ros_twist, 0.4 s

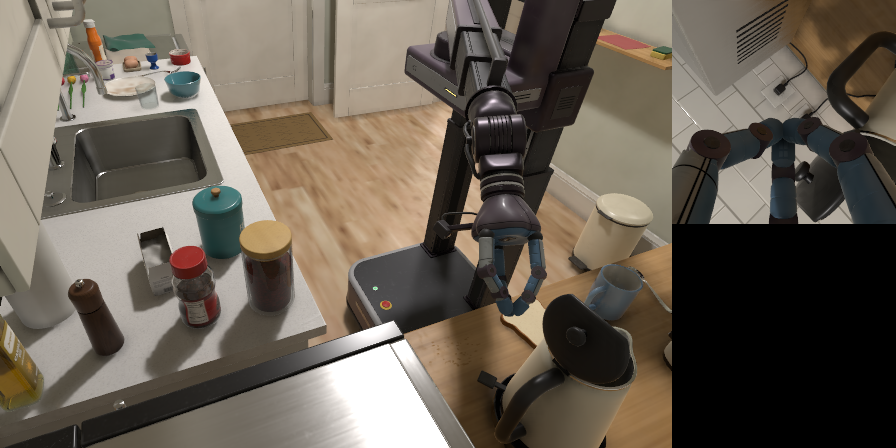R 502 795 287, 34 76 -55, -91 10 -41, 0, tips 0 -9 147, 6 3 147, -6 3 147. Camera 880 1068 744, -31 -71 -63, -93 38 2

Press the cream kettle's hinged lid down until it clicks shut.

twist: {linear: {x: -0.089, y: 0.058, z: 0.002}, angular: {x: 0.01, y: 0.00, z: 0.12}}
gripper: {position: 0.000}
thumb: {thumb_x: 0.000, thumb_y: 0.000, thumb_z: 0.000}
index: {index_x: 0.000, index_y: 0.000, index_z: 0.000}
middle: {middle_x: 0.000, middle_y: 0.000, middle_z: 0.000}
